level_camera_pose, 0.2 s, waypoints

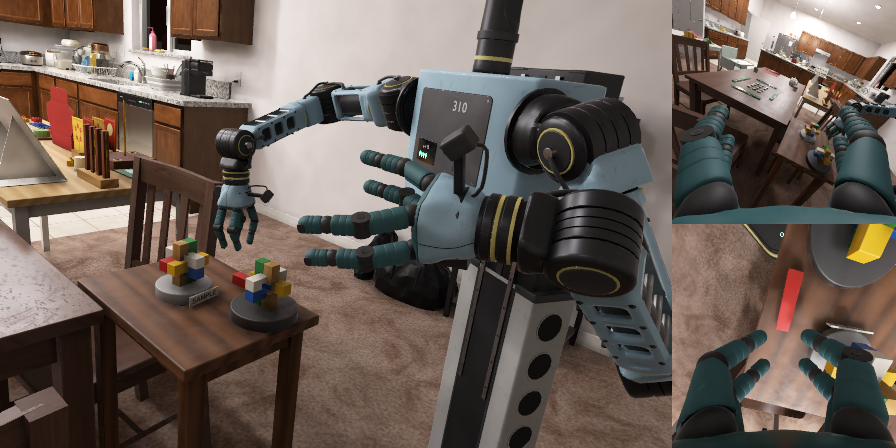R -187 396 1062, 7 100 -5, -36 -2 -93, 34, tips 18 -25 131, 19 25 131, -19 25 131, -19 -24 131. L 25 125 471, -88 7 47, 41 -36 84, 112, tips 19 66 131, 19 -66 131, -19 -66 131, -19 66 131. Base. Camera 1251, 3 30 95, 99 -11 0
R453599515507600495464498407034t500500500i500500500m500500500r500500500 L506531368412507547541464584112t500500500i500500500m500500500r500500500 B500500500

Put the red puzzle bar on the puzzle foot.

R452609517510599493444500417035 L506531368412507547542464584112
